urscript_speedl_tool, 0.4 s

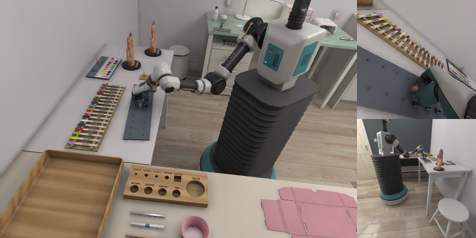R -133 710 885, 0 100 0, -99 0 15, 4, tips 15 34 124, 15 61 125, 7 45 63, -10 42 56, -22 42 51. Base. Camera 1516, 6 66 75, 100 -8 0

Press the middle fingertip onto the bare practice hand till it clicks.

speedl(in_tool([0.000, 0.000, 0.006, 0.00, 0.00, 0.00]), a=5)
rq_move(247)
set_thumb([-0.002, -0.029, 0.009])
set_index([-0.005, 0.028, 0.010])
set_middle([0.000, 0.000, 0.000])
set_ring([0.000, 0.000, 0.000])
set_little([0.000, 0.000, 0.000])
set_base([0.000, 0.000, 0.000])
